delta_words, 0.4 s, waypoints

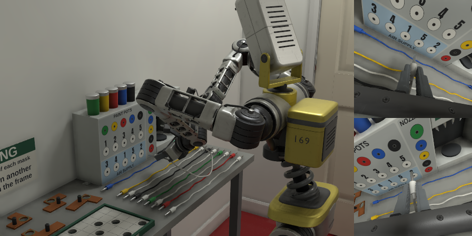R -25 572 1677, -70 57 43, 61 17 77, 13. L -68 666 1612, -66 55 50, 44 -26 86, 13. Base. Camera 756, 0 31 95, 100 0 0

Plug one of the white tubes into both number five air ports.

R left 56 down 42 away 21 ccw 6 close 13 L left 44 down 30 away 39 cw 6 close 13
